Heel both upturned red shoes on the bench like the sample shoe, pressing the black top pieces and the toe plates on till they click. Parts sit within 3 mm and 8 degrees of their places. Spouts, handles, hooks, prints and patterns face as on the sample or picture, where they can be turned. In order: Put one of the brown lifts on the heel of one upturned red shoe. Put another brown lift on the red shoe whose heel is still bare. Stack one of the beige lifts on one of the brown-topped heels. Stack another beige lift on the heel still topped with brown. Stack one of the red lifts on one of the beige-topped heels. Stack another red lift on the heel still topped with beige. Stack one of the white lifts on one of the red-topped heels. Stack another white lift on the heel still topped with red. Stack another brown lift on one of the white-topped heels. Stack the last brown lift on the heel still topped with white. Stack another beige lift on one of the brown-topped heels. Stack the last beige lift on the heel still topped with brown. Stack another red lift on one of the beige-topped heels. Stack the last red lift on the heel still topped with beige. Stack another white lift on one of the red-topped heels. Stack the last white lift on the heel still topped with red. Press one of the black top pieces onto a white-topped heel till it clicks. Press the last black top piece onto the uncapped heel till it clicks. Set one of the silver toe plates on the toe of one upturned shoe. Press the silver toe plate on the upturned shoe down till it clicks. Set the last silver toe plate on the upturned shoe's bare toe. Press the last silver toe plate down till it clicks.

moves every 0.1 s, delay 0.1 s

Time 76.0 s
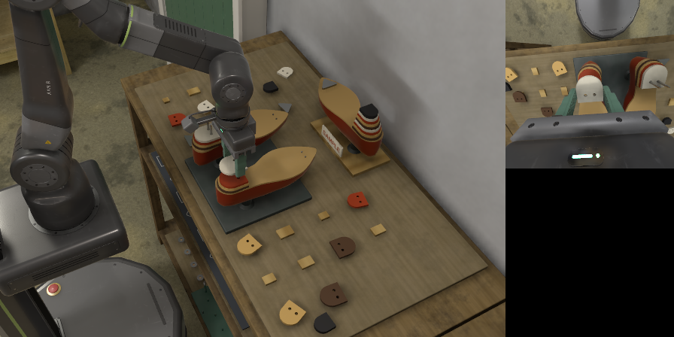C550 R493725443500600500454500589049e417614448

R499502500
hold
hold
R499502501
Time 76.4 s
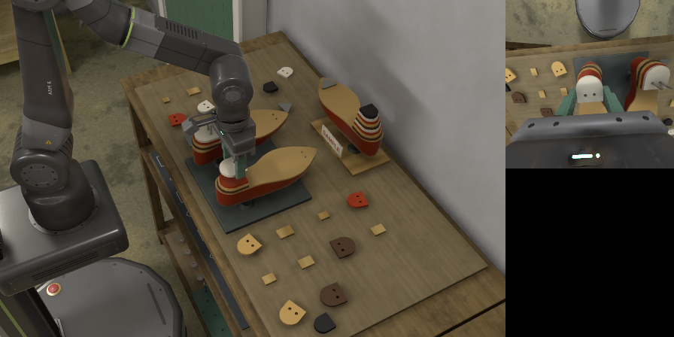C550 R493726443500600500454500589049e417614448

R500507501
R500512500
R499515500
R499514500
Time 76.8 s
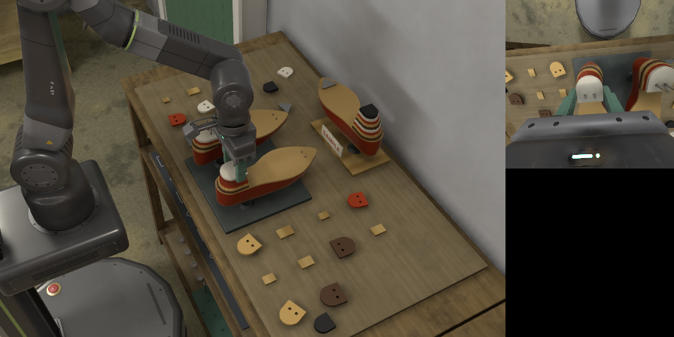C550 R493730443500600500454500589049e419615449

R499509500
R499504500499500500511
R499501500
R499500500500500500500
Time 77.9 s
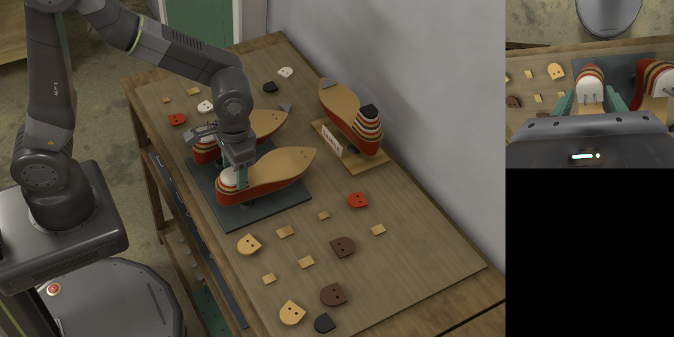C550 R493734443500600500454500589060e422616449

R501477500
R504466498
R511464495
R522476489500501500500
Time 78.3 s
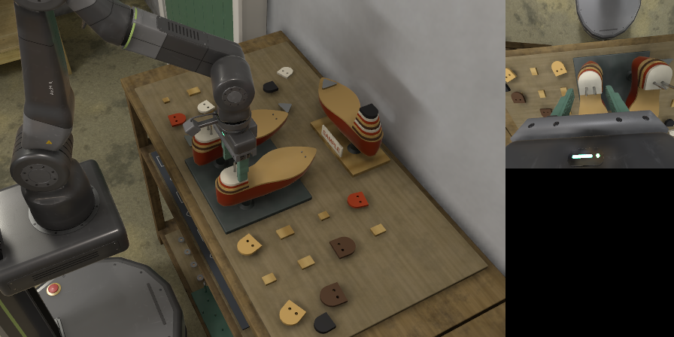C550 R494725443500600500454500589060e417614448

R533493484
R542507481500501500500
R545515479500501500500
R545519479500502500500
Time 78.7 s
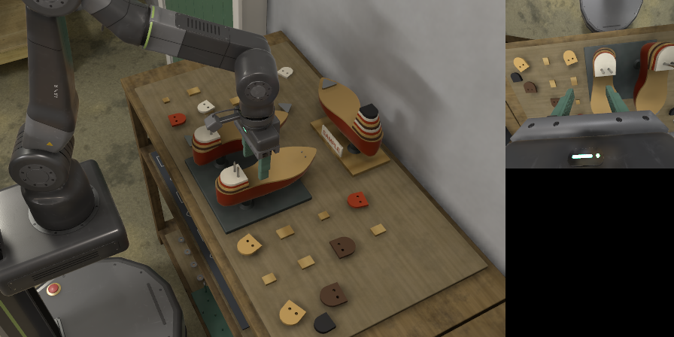C550 R507720437500600500456500590060e427617447

R545521479
R544522480
R543522480500501499500
R542523480500502499500
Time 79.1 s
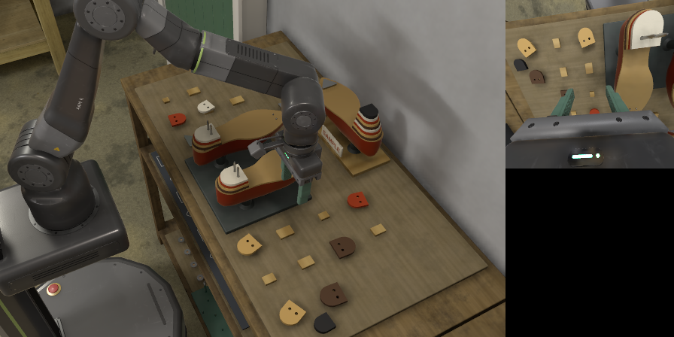C550 R527729428499600500457499590060e447627444

R541526480
R540529482499501499500
R536532484
R527537487500501499500
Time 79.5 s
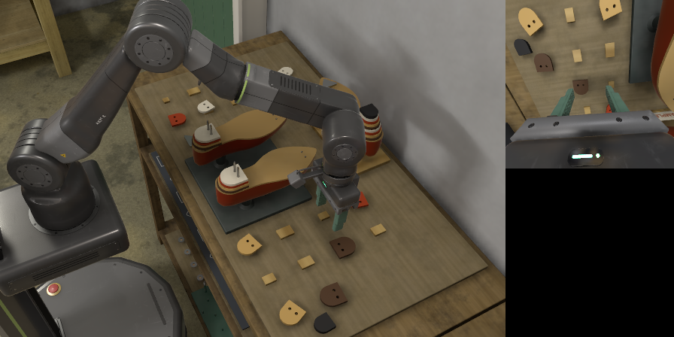C550 R546740419499600500459500591060e465640440

R518537491
R508529496
R501518500
R498507501
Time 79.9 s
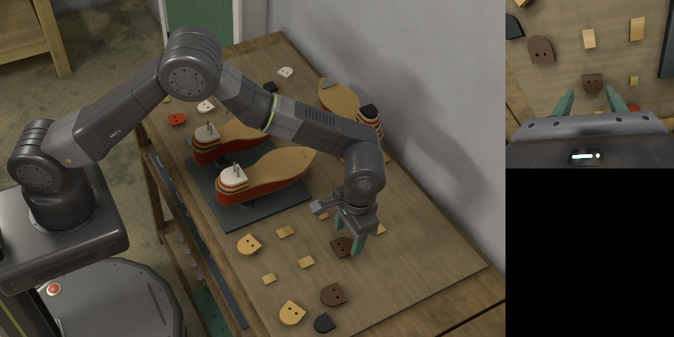C550 R555755415500600500460499592060e476652438

R499501501
hold
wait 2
R498500500
R497505501
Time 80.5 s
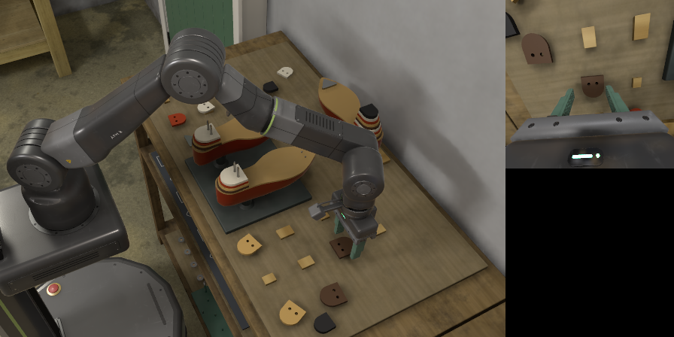C550 R555758415500600500460500592060e477653438

R496509503
R496511504
R496510503
R497508501
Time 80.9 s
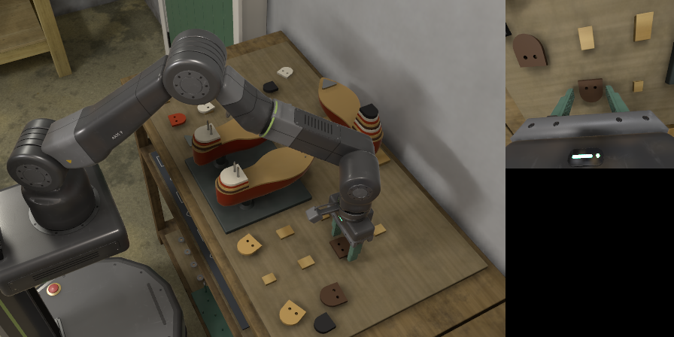C550 R554762416500600500460500592060e477654438

R498504501500500500475
hold
hold
R499499500
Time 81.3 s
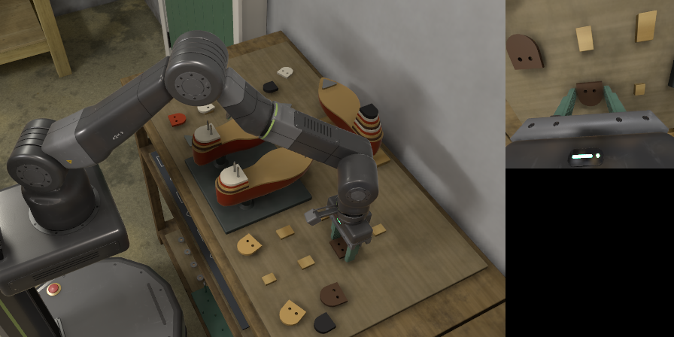C550 R553764416500600500460500592046e478655438

hold
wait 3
R498489501
R497476502500498500500
R492460506500491500500
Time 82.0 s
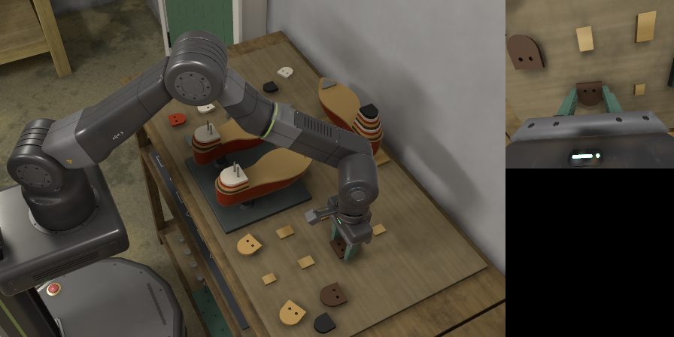C550 R553762416500600500460500592046e478654438

R484451512500482500500
R475451519500472500500
R469458524500464500500
R466465526500460500500
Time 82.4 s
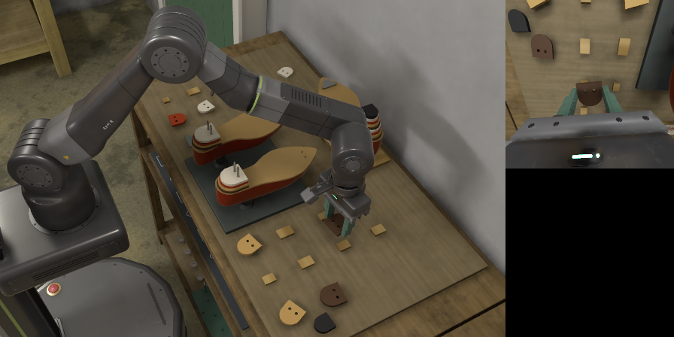C550 R547744421500600500438500578046e467642441

R465469527500459500500
R464473527500459501500
R464476527500458501500
R464479528500458501500
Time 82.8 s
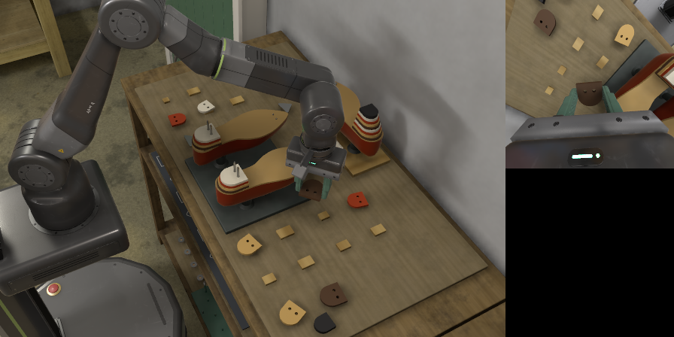C550 R533730432500600500404500529046e451629446

R464480528500458500500
R464482527500457500500
R464484527500457500500
R464487527500458501500
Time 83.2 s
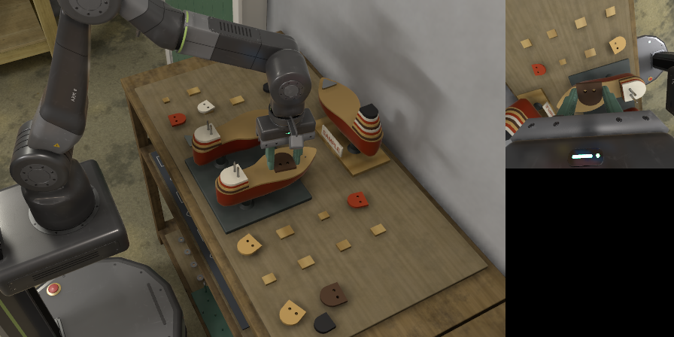C550 R517722444500600500406500466046e435620450

R464489528500458501500
R464492528501457501500
R464494527501457500500
R464496527500458500500
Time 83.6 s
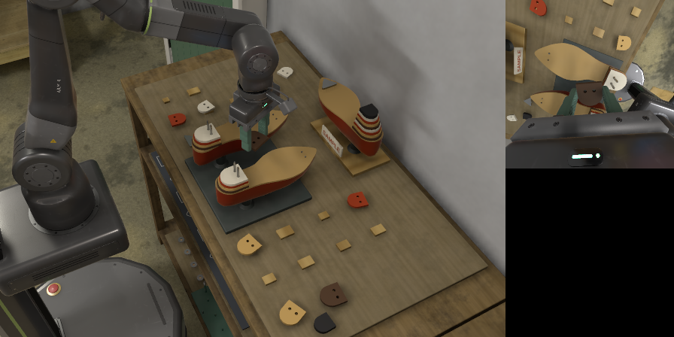C550 R502718456500600500445500417046e421615452

R464498527500458500500
R465500527500458501500
R466501526500459501500
R471505522501465500500
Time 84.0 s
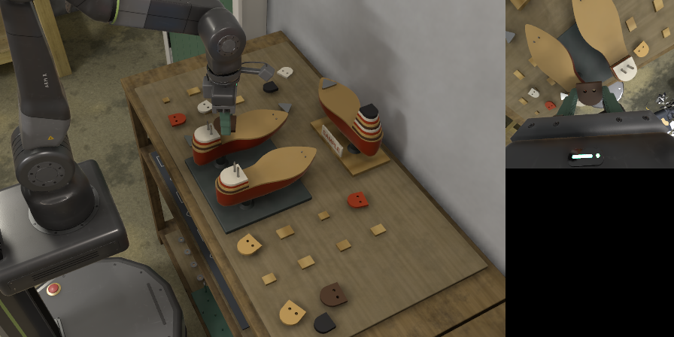C550 R487717467500600500505500400046e408612452

R477510517501473500500
R487514510500484501500
R495515505500493501500
R499510501
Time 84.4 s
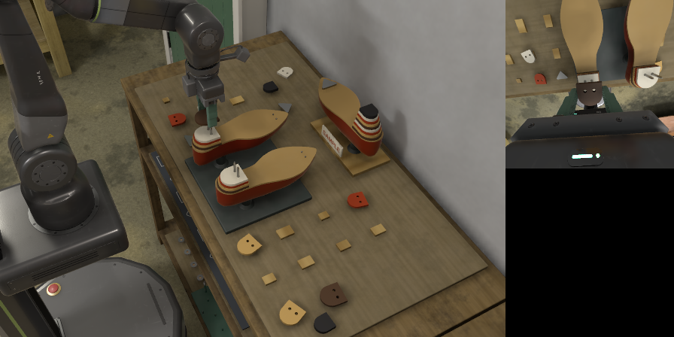C550 R477721475500600500544500410046e403612452

hold
hold
hold
R499501499
R499503499
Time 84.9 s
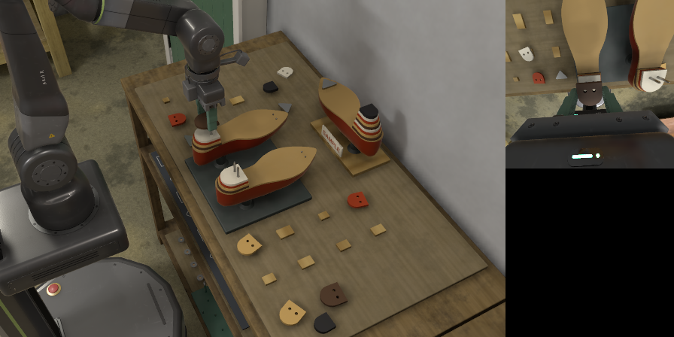C550 R477723475499600500546500411046e405612452

R500504500
R500505500
R499505500
R499503500500500499500
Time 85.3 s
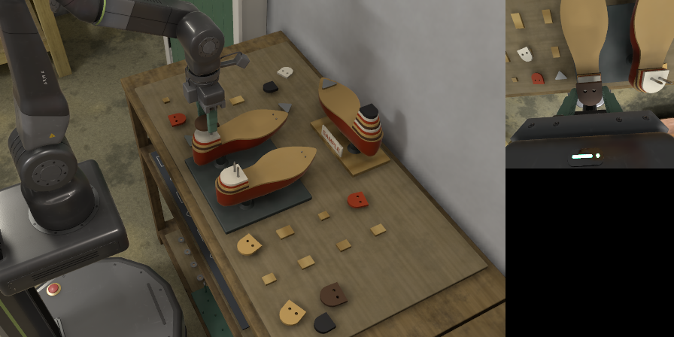C550 R477725475499600500546500411046e406612453

R500501500
hold
hold
R499500500
R499507500
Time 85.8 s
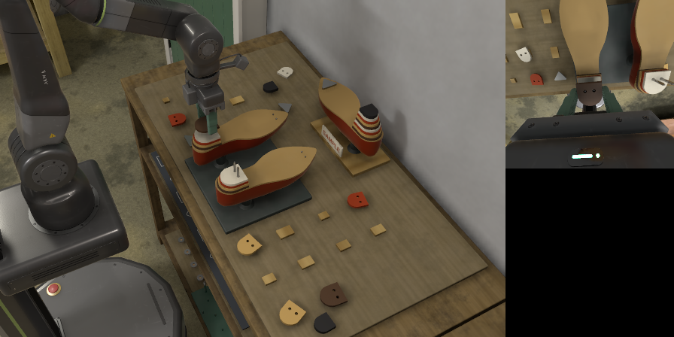C550 R477726475500600500546500411046e406612453

R500515500
R500515500
R499510499500500500511
R499505499
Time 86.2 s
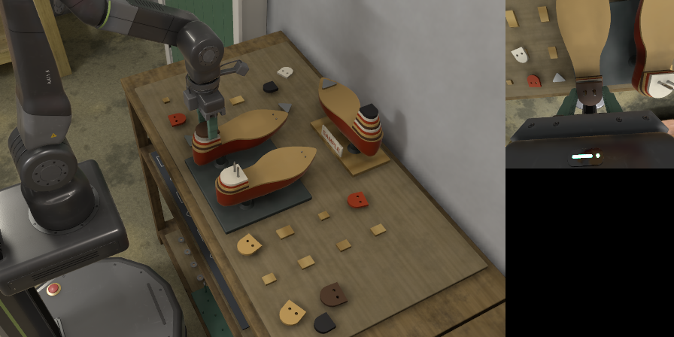C550 R477731475500600500546500411046e409613455

hold
hold
hold
hold
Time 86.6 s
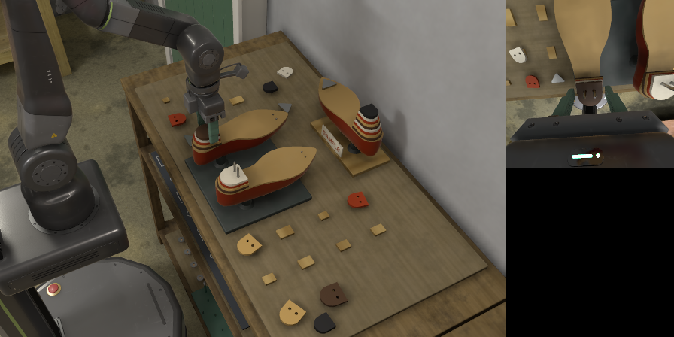C550 R477732475500600500546500411057e410613455

R500496500
R500486500
R501475498
R504465493
R511465484500501500504
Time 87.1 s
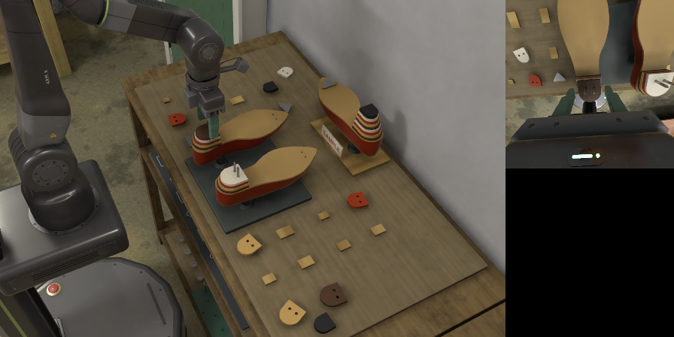C550 R477727475500600500546500411057e406612453

R521477471
R530490461
R534499457500501501500
R534503456500502500500
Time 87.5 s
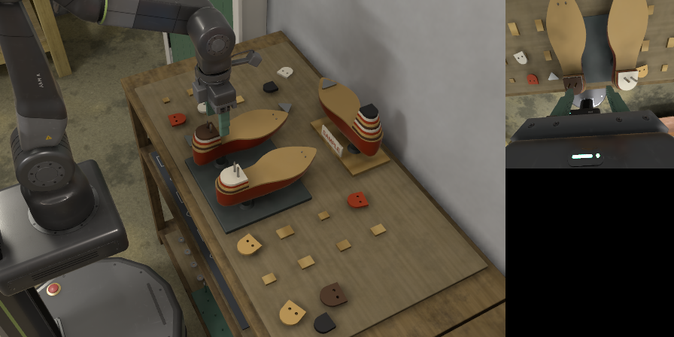C550 R486716464500600500545500411061e406612450

R534505455
R534507455499501500500
R534509455499501500500
R534510456
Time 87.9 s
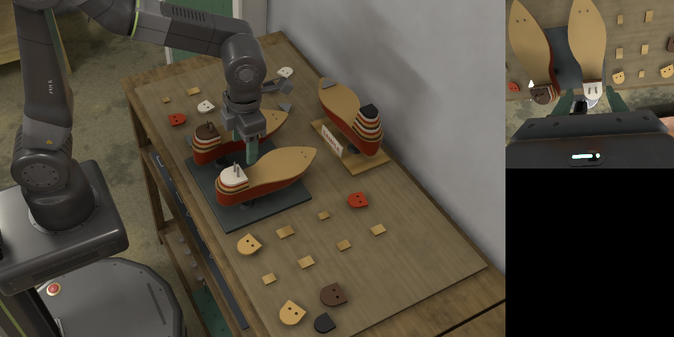C550 R500718445499600501543501410061e420615449

R534512456499501499500
R533514457
R532516458500502499500
R532517458
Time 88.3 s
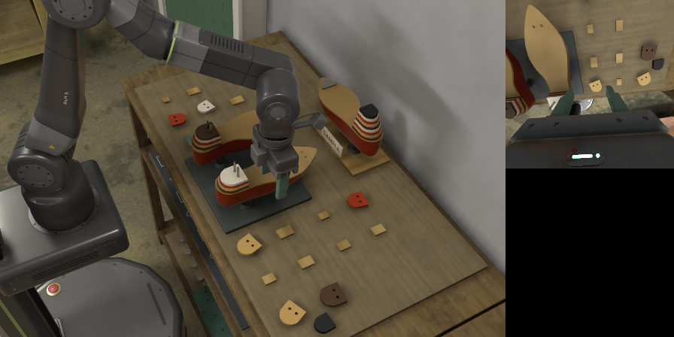C550 R515723426500600500542500409061e436621444

R532519458499501500500
R531520459499501500500
R531522460
R530524461500501499500
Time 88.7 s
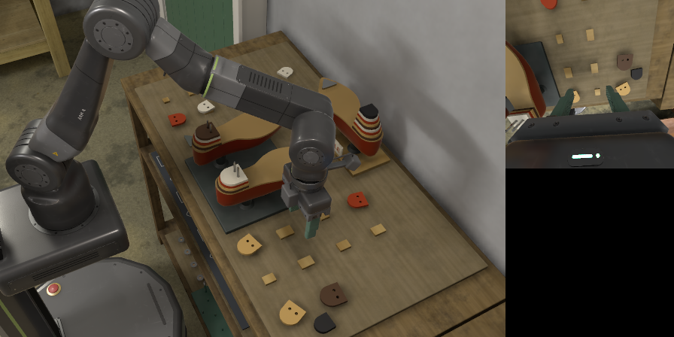C550 R530731408499600500540501408061e452630436

R528527463
R524532467499501499500
R519538474499501499500
R513539483
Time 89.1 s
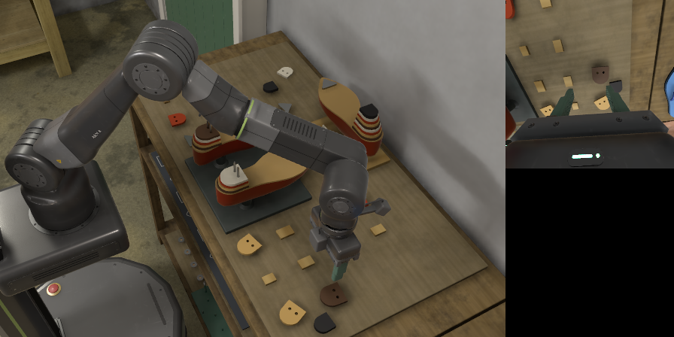C550 R542744391500600500539501408061e467644426

R506530492
R501518498
R499507501
R498501501
